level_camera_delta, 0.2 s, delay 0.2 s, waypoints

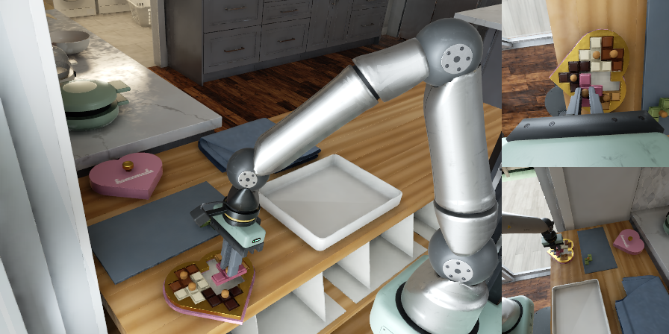R -4 629 603, -11 99 -9, -61 0 79, 13. Base. Camera 695, 3 54 84, 100 -6 0

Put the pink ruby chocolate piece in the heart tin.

R500510500500500500487 B500500500
